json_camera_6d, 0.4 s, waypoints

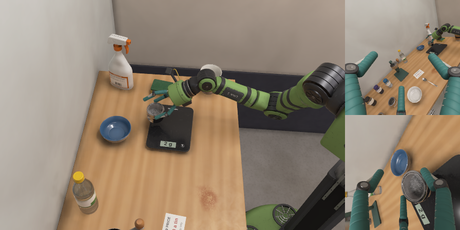R -74 -34 1282, -84 38 38, 20 -43 88, 80. L 316 252 639, -78 -45 45, 63 -61 48, 102. Camera 1120, 4 -62 -79
{"right": {"position": [-0.074, -0.034, 1.282], "rotation": [-0.498, -0.818, -0.287, 0.203, -0.432, 0.879], "gripper": 0.080}, "left": {"position": [0.316, 0.252, 0.639], "rotation": [-0.056, -0.653, -0.755, 0.629, -0.611, 0.481], "gripper": 0.102}}

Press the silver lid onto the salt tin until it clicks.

{"right": {"position": [-0.222, -0.005, 1.255], "rotation": [-0.517, -0.798, -0.309, 0.162, -0.445, 0.881], "gripper": 0.058}, "left": {"position": [0.315, 0.252, 0.639], "rotation": [-0.057, -0.653, -0.755, 0.630, -0.611, 0.480], "gripper": 0.102}}
